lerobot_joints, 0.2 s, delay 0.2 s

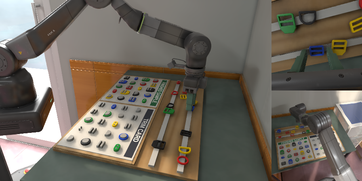R joints 9 66 44 0 70 25, 737 -178 37, 0 0 -100, 57 82 0, 44. Torso joints 430. Camera 430 -854 439, 13 89 -43, 99 -15 -2
{"j1.pos": 9.4, "j2.pos": 66.1, "j3.pos": 43.6, "j4.pos": -0.2, "j5.pos": 70.5, "j6.pos": 25.4, "grip.pos": 40, "t1.pos": 429.6}

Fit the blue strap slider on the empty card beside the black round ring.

{"j1.pos": 9.4, "j2.pos": 66.5, "j3.pos": 43.7, "j4.pos": -0.2, "j5.pos": 69.8, "j6.pos": 25.6, "grip.pos": 40, "t1.pos": 429.6}
